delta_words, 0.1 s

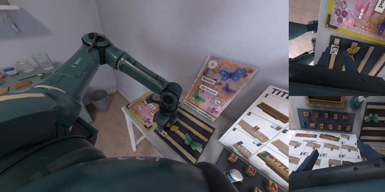R 437 213 79, 0 100 0, -85 0 53, 110. L 90 422 242, 0 100 0, 73 0 68, 38. Base. Camera 482, 0 68 73, 100 0 0

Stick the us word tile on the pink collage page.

R right 0 L right 4 near 13 tipaway 0 B500500500
